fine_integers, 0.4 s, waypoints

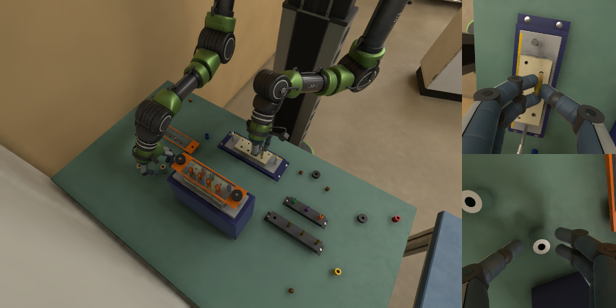R 636 -177 39, -11 3 -99, -96 27 11, 38, tips 0 -28 145, 12 27 146, -12 27 147. L 415 83 92, -10 7 -99, 99 6 -10, 0, tips 0 8 145, 12 -9 147, -12 -4 145. Base. Camera 825 255 763, -43 -31 -85, -56 83 -2
63628,-17690,3937,18528,-24492,-1389,3840,0,-2812,14526,1152,2737,14647,-1151,2738,14653,41497,8307,9174,-20728,-21976,318,0,0,756,14534,1152,-949,14717,-1151,-385,14513,0,0,0

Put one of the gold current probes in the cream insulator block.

63576,-17699,3494,18527,-24506,-1371,2618,0,-2163,14432,1151,2240,14577,-1152,2241,14583,41458,8324,8614,-20723,-21982,315,0,0,272,14336,1152,-187,14402,-1151,-319,14492,2,-3,2
